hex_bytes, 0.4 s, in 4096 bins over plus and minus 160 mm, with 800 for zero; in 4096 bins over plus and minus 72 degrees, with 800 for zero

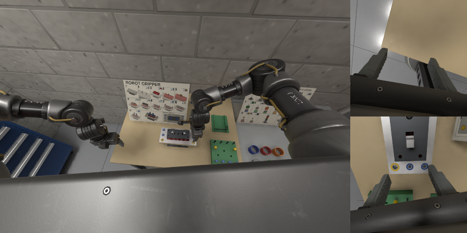R 109 668 273, 0 100 1, -12 -1 99, 70. L -334 643 198, 0 100 0, 100 0 6, 76. Base. Camera 793, 0 86 51, 100 0 0

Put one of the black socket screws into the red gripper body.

32B6A38B27FB8036995DB8008008008008008004F5800800800
